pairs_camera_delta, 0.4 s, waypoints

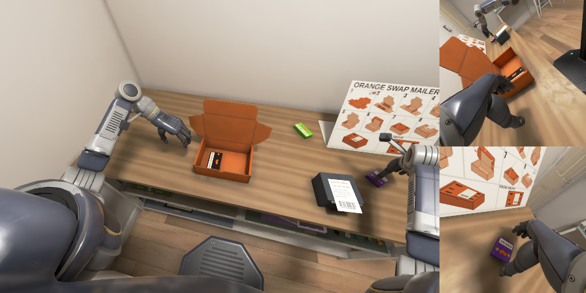R 649 102 612, 3 60 80, 90 -36 24, 88, tips 15 -5 125, 21 98 126, 4 99 125, -13 99 121, -28 99 105. L -179 -15 638, 3 61 79, -98 -15 15, 70, tips 15 -4 124, 21 -89 125, 3 -90 126, -13 -90 122, -27 -90 109. Base. Head 12 53. Camera 615, 0 -60 -80

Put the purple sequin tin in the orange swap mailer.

R: position x=+10 y=+29 z=+42 rotation rx=-0.1 ry=-0.6 rz=-0.8 grip=-1 thumb thumb_x=+0 thumb_y=+0 thumb_z=+0 middle middle_x=+0 middle_y=+0 middle_z=+0 ring ring_x=+0 ring_y=+0 ring_z=+1 little little_x=+0 little_y=-1 little_z=+0 | L: position x=+0 y=+0 z=+0 grip=+1 thumb thumb_x=+0 thumb_y=+0 thumb_z=+0 index index_x=+0 index_y=+0 index_z=+0 middle middle_x=+0 middle_y=+0 middle_z=+0 ring ring_x=+0 ring_y=+0 ring_z=+0 little little_x=+0 little_y=-1 little_z=-1
